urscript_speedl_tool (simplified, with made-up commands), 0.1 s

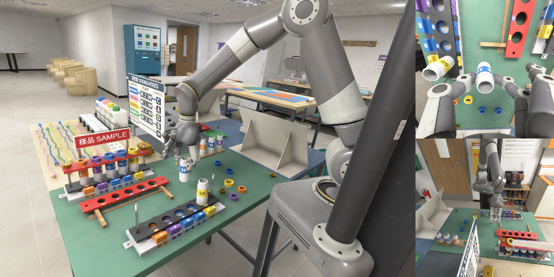R -58 410 750, -2 100 5, -65 -5 76, 32, tips 0 -29 175, 30 95 176, 0 27 177, -30 104 172. Base. Camera 1347, 3 37 93, 100 -8 0

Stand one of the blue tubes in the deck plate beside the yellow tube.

speedl(in_tool([0.138, -0.214, -0.008, 0.00, 0.00, 0.00]), a=5)
rq_move(225)
set_thumb([0.000, 0.000, 0.000])
set_index([0.000, 0.000, 0.000])
set_middle([0.000, 0.000, 0.000])
set_ring([0.000, 0.000, 0.000])
set_base([0.000, 0.000, 0.00])
